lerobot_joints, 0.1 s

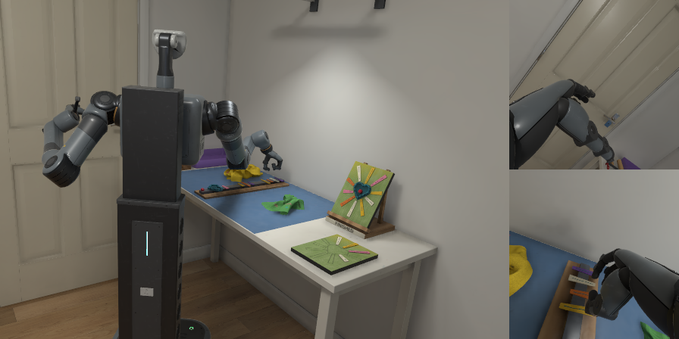R joints 38 13 12 58 -22 -72 67, 696 -435 86, 13 8 -99, 39 -92 -2, 12, tips 17 27 108, 26 66 109, 6 44 75, -13 40 66. L joints -51 15 46 141 -95 22 -134, 365 422 380, 91 -40 -12, -41 -91 -11, 96, tips 17 13 122, 29 -106 123, 6 -107 125, -18 -107 121. Torso joints 682. Camera -1472 -352 683, 96 0 -27, 3 -100 8
{"right_j1.pos": 37.7, "right_j2.pos": 12.8, "right_j3.pos": 11.7, "right_j4.pos": 57.6, "right_j5.pos": -21.6, "right_j6.pos": -72.3, "right_j7.pos": 66.9, "right_grip.pos": 12, "right_thumb_x.pos": 17.0, "right_thumb_y.pos": 26.9, "right_thumb_z.pos": 107.7, "right_index_x.pos": 25.7, "right_index_y.pos": 65.8, "right_index_z.pos": 109.3, "right_middle_x.pos": 5.6, "right_middle_y.pos": 44.1, "right_middle_z.pos": 75.0, "right_ring_x.pos": -13.1, "right_ring_y.pos": 40.5, "right_ring_z.pos": 66.3, "left_j1.pos": -50.7, "left_j2.pos": 15.3, "left_j3.pos": 46.3, "left_j4.pos": 140.9, "left_j5.pos": -94.7, "left_j6.pos": 21.9, "left_j7.pos": -133.6, "left_grip.pos": 100, "left_thumb_x.pos": 16.8, "left_thumb_y.pos": 12.6, "left_thumb_z.pos": 122.0, "left_index_x.pos": 29.1, "left_index_y.pos": -105.9, "left_index_z.pos": 123.5, "left_middle_x.pos": 5.6, "left_middle_y.pos": -106.9, "left_middle_z.pos": 124.6, "left_ring_x.pos": -18.0, "left_ring_y.pos": -107.0, "left_ring_z.pos": 121.0, "t1.pos": 681.5}

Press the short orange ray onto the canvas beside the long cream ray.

{"right_j1.pos": 38.1, "right_j2.pos": 12.8, "right_j3.pos": 10.7, "right_j4.pos": 51.5, "right_j5.pos": -22.2, "right_j6.pos": -66.9, "right_j7.pos": 70.1, "right_grip.pos": 13, "right_thumb_x.pos": 16.9, "right_thumb_y.pos": 26.8, "right_thumb_z.pos": 107.6, "right_index_x.pos": 25.1, "right_index_y.pos": 65.5, "right_index_z.pos": 109.3, "right_middle_x.pos": 5.6, "right_middle_y.pos": 44.2, "right_middle_z.pos": 75.1, "right_ring_x.pos": -13.3, "right_ring_y.pos": 40.8, "right_ring_z.pos": 67.0, "left_j1.pos": -50.7, "left_j2.pos": 15.3, "left_j3.pos": 46.3, "left_j4.pos": 140.9, "left_j5.pos": -94.6, "left_j6.pos": 21.9, "left_j7.pos": -133.7, "left_grip.pos": 100, "left_thumb_x.pos": 16.8, "left_thumb_y.pos": 12.6, "left_thumb_z.pos": 122.0, "left_index_x.pos": 29.1, "left_index_y.pos": -105.9, "left_index_z.pos": 123.5, "left_middle_x.pos": 5.6, "left_middle_y.pos": -106.9, "left_middle_z.pos": 124.6, "left_ring_x.pos": -18.0, "left_ring_y.pos": -107.0, "left_ring_z.pos": 121.0, "t1.pos": 681.6}
